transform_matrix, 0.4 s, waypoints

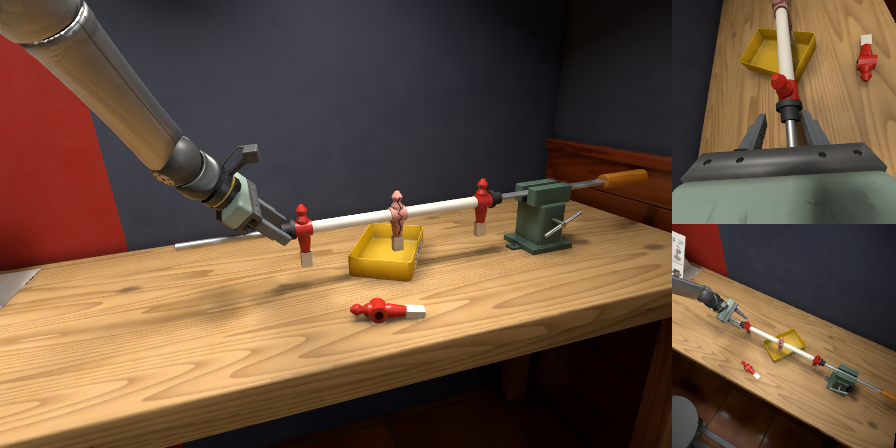R 592 -285 127, 22 -68 -70, -96 -1 -29, 50. Base. Camera -100 -237 383, 92 -20 -35, -24 -97 -7
matrix: -0.192 -0.956 0.221 0.592 -0.733 -0.010 -0.680 -0.285 0.653 -0.292 -0.699 0.127; gripper: 0.050
base: 0.000 0.000 0.000

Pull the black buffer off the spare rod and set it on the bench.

matrix: -0.192 -0.956 0.220 0.585 -0.733 -0.010 -0.680 -0.286 0.653 -0.292 -0.699 0.124
